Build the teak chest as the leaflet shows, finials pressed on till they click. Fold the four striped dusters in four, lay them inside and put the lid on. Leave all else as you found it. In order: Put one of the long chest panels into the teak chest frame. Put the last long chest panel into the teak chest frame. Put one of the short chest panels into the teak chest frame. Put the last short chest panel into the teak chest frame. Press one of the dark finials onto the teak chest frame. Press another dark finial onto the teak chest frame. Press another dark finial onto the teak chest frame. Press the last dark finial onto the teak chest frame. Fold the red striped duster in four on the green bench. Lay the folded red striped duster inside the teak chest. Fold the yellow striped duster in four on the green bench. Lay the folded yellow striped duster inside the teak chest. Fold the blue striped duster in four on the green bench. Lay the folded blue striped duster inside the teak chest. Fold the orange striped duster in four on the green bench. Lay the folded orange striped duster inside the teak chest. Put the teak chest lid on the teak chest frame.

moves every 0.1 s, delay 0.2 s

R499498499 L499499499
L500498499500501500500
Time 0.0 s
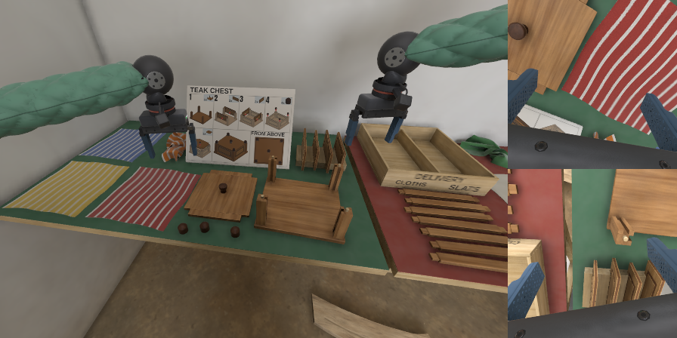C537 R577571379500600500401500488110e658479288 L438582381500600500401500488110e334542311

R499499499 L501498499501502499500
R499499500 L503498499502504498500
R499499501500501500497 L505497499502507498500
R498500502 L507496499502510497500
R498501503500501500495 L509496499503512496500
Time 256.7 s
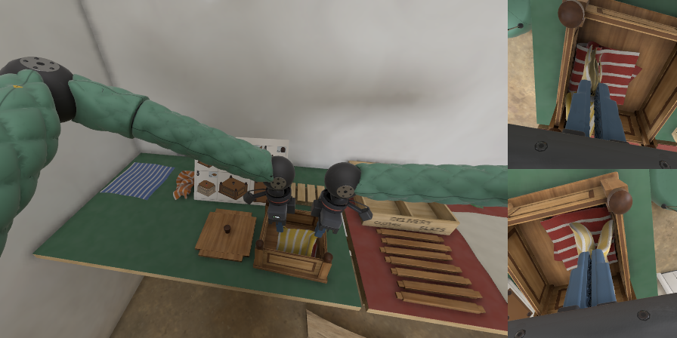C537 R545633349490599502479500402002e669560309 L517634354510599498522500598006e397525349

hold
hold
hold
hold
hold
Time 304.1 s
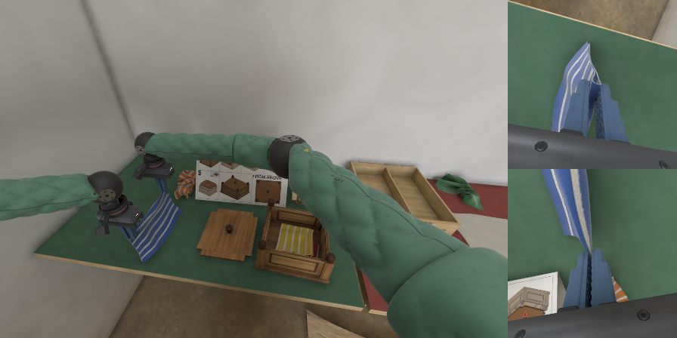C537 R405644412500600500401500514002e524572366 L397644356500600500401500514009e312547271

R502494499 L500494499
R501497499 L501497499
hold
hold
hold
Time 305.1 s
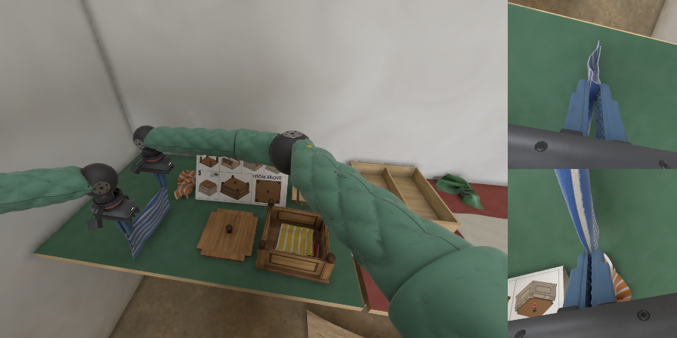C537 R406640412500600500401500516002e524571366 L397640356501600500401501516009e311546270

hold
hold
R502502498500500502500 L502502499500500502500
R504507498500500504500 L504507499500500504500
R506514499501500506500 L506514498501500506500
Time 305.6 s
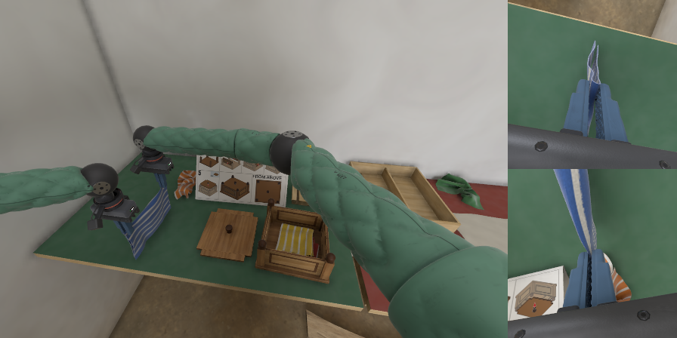C537 R406640412500600500401500516002e525571366 L397640356500600500401500516009e312546271

R508518499501501508500 L508518498502500508500
R511518498501501509500e518519500 L511518497502500509500e512504527
R514516497502500510500 L514516497501500509500e515503531
R515515497502500510500 L515515496501500509500e516505532
R516515497501500510500 L515515496502500510500e517507532
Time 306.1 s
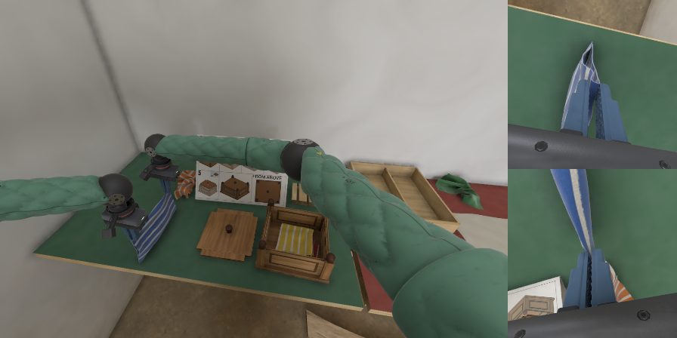C537 R410649411487599502402487516002e538579367 L401649355487599502402487516009e317548282

R516513497501500510500 L515514496502500510500e518507533
R517517496502500510500 L516516496502500510500e521510534
R516513497502500510500 L517514497502500509500e522508534
R517515496501500510500 L517514497501500509500
R516512497501500510500 L517512497501500510500
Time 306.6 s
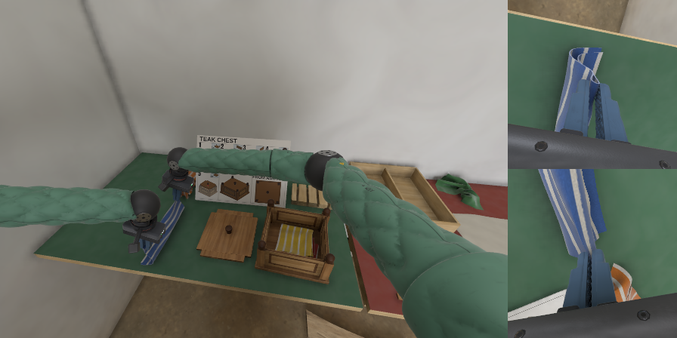C537 R417658410469595505406469515002e556589366 L408658353469595506406469516009e326551299

R517512496502500510500 L518512496502500510500
R518512496502500510500 L518512496502500510500
R518511496501500509500 L518511496501500509500
R518511496501500509500e523518490 L518511496501500509500
R518510496502500509500 L518510496502500508500
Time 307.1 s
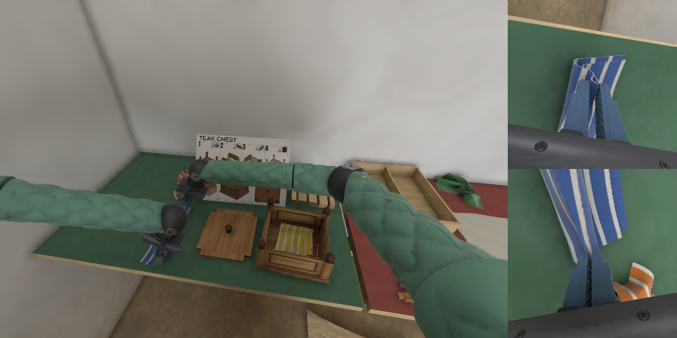C537 R426665408453588508413452514002e572599362 L417665352453588508413452515009e339556315

R517507496501500507500 L518507497502500506500
R516504497 L516504496e520509516
R513501497500500501500 L513502497500500501500e515505512
R511500498 L510500498
R506499498 L506499498
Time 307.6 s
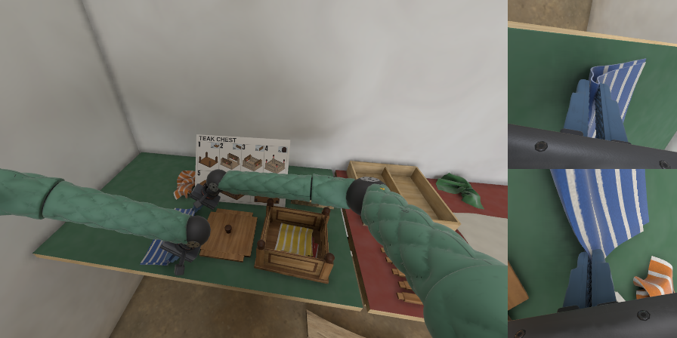C537 R433670407444582509419443514002e581604358 L424670350444582510419443513008e349561324

hold
L501499499
hold
R501499499501500501520 L501499499500499500513
hold
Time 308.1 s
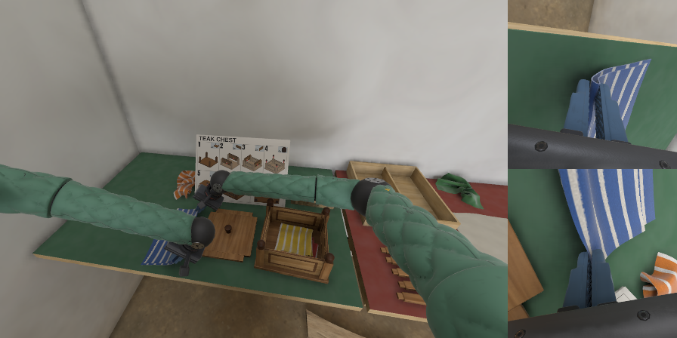C537 R436671407444582509419443514002e584604357 L427671350444582510419443514008e351561326

R501498499500500500500
R501498499 L501498499
hold
hold
hold
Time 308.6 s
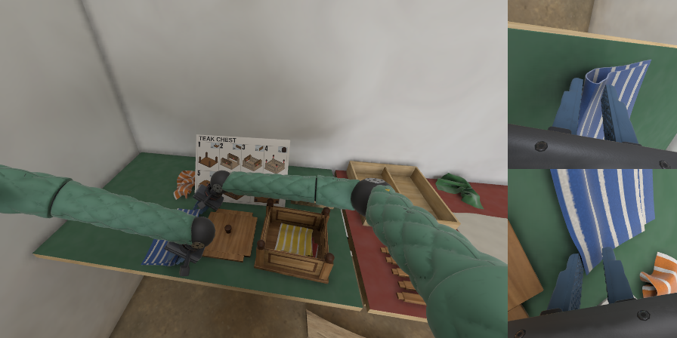C537 R436671407444582509419443514022e584604357 L427671350444582509419443513021e351561326

R503495498 L503495499
R506491498500500500505 L506491499500500501506
R509486498 L510486498
R512483497500499500508 L513482497500501500507
R512481496501498500500 L512481498499503499500
R511482497502495499500e505489503 L508482499498506498500
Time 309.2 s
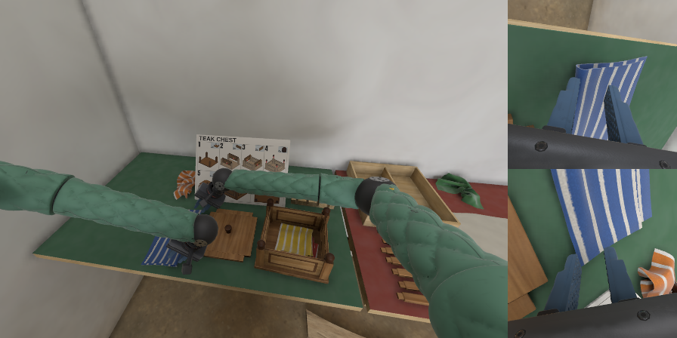C537 R440666406444582509419443513030e588602357 L431665349444582509419443513030e353560327

R507486497503491497500 L501487501498510497500
R501491496504488496503 L495493503497513495503e487488490
R499494497505486496500 L491496503496515494500e483488486
R499495497505485495500 L491495503496516495500e484489486
R500495497505485495500 L492495502496515495500
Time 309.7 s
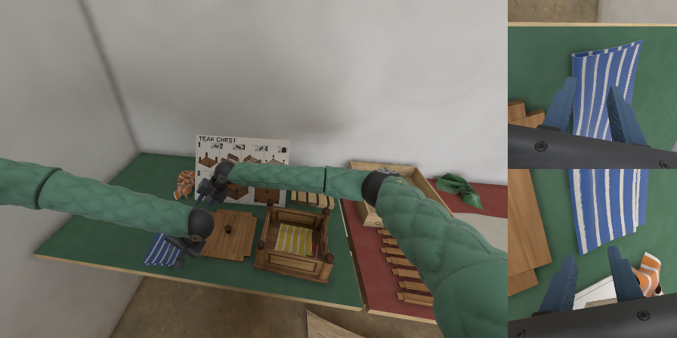C537 R442661405446584505416446498033e590597359 L431661350451586514419449530033e349555325

R500494497505485496503 L493495503496515495503
R500495497505486496500 L493495503496515495500
R500495497505486495500 L493495502495515494500
R500494497505485495500 L493495502495516494500
R500494497505485495500 L492494503496516495500e486492483
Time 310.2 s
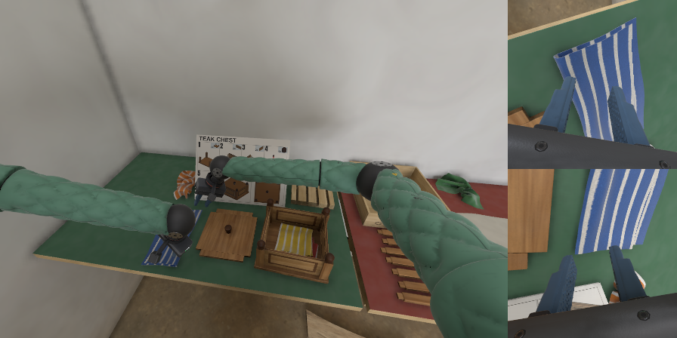C537 R442658404454589499417456466036e585591362 L426658353466592520429462559036e337548313

R500494498505485495500e485491506 L492494503496515495500e485491484
R501494498505486496504e486491505 L493495502496515494504
R500494498505485496500 L493494502496515494500e483503478
R500495497505485495505 L493495501496515495505e481511476
R500494498506485495500 L493495501496516495500e484510478
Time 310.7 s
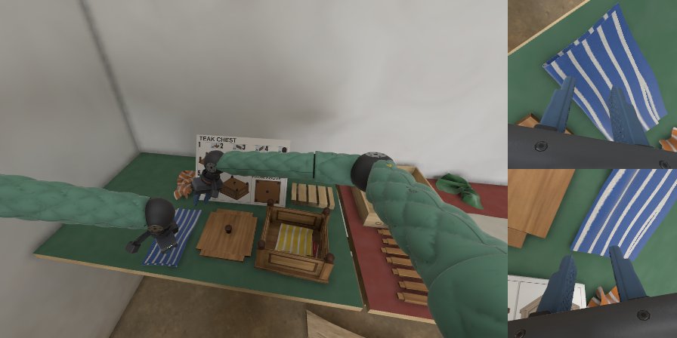C537 R442656403462593496427467440040e581586365 L421656355482596520446474580040e328544301

R501494498506486495500 L493495502496516495500e488501483
R501495497505486495500 L493494502496515494500e492496486
R500494498505486496503 L493494502496515494503e493497487
R500494498505485496500 L493494502496515495500e493499488
R501494498505485495500 L492494501496515495500e495499490
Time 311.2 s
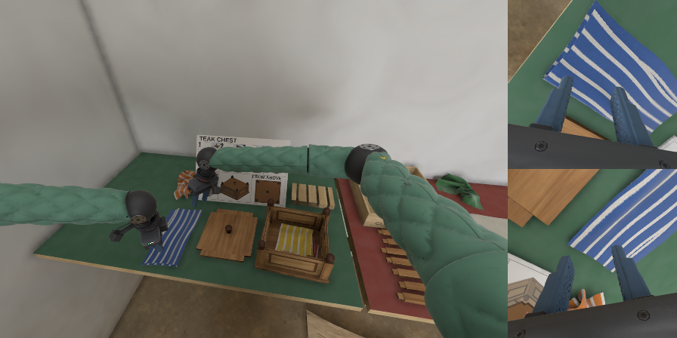C537 R441654402472596496444480420044e576580367 L417654356498599515470485594044e320544290

R500494498505485495500 L492494501496516495500e495498491
R500494499505486496503 L492494500496515495500e496498493
R500494498505486496500 L493494500495515495500
R501495497505486495500 L493495501495515495504
R500497494505487496500 L492496504496514495500
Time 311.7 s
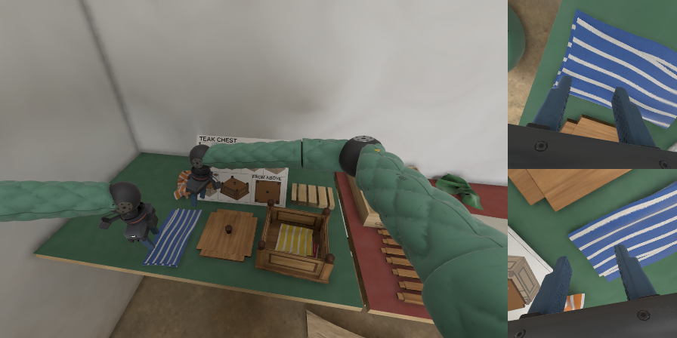C537 R441652402481598499467493406047e572575369 L412653357510599505497495600044e317544283

R498498489504489497500 L492498509497512495500
R495505477503493498500 L494504521498508497500
R493511467501497499500 L495510533499504499500e514505527
R492514463e488511500 L496512537e517506532
R493511467 L497511535e516508528
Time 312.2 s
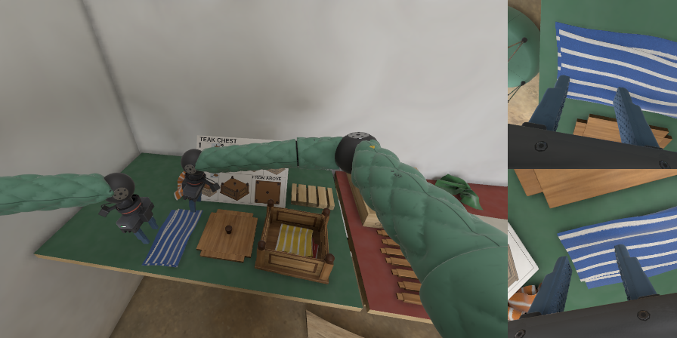C537 R439654393486599502484500401047e569574369 L408654367518598497516500599048e319545287

R494508472 L497509530e514508524
R496507476 L498508522e513508521
R497504483 L499505515
R499502489 L500501509
L500499504
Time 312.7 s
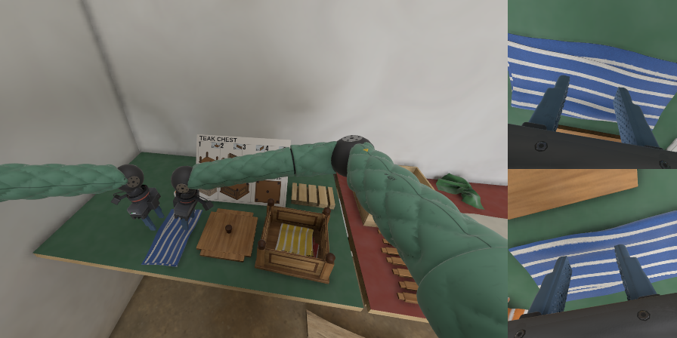C537 R435659379486599502483500401047e566576369 L406659381517598497516500599048e324546296

R500499497 L501499501
hold
hold
L503500502500500500509
R502498500 L506502506500500500533
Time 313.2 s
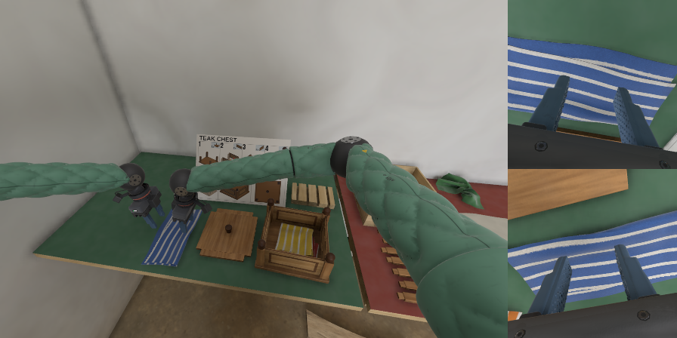C537 R435659378486599502483500401047e566576369 L406659382517598497516500599048e325546297

L510505511
R502499499 L513508515500500500526
R502499498 L513509517
L512509515
R502498499 L508509509e514508518
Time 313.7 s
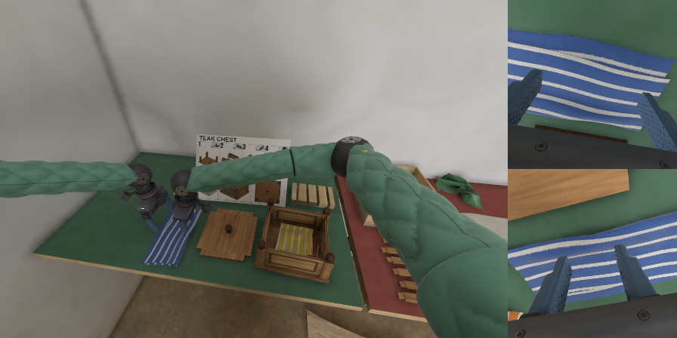C537 R435659378486599502483500401047e566577369 L411663389518598497516500599102e330549304

R502498499 L505510504
R503498498 L503509500
L502511499501500500503
R502498499 L501510499
R502498500 L501508499500500501500
